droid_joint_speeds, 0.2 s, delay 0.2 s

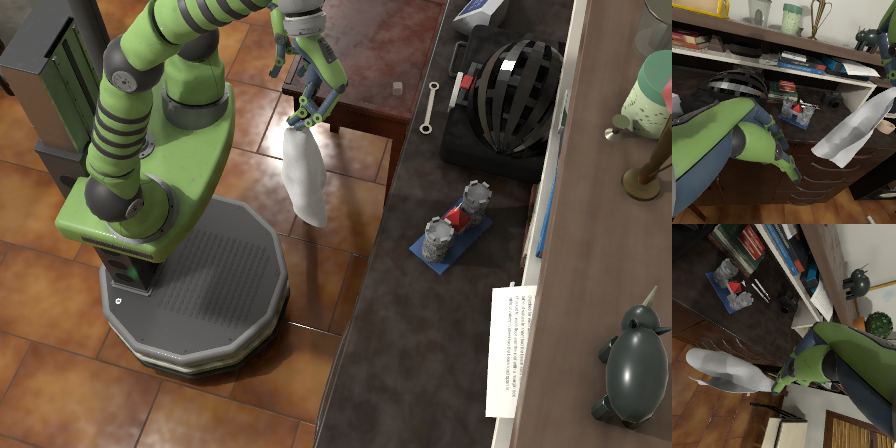R joints 109 -32 113 45 -26 105 0, 484 -211 1555, -31 -44 -84, 94 -28 -19, 0, tips 16 32 146, 15 46 146, 6 37 69. L joints -32 -14 17 114 -34 43 85, 397 -17 1435, 17 -65 -74, -98 -21 -4, 20, tips 17 -15 147, 15 -65 144, 7 -35 80. Torso joints 528. Camera 739 -908 2548, -13 47 -88, 96 28 1

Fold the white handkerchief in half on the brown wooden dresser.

[0.00, 0.00, 0.00, 0.00, 0.00, 0.00, 0.00, 1.00, 0.000, 0.000, 0.000, 0.000, 0.000, 0.000, 0.000, 0.000, 0.000, 0.00, 0.00, 0.00, 0.00, 0.00, 0.00, 0.00, 0.85, 0.000, 0.000, 0.000, 0.000, 0.000, 0.000, 0.000, 0.000, 0.000, 0.000]
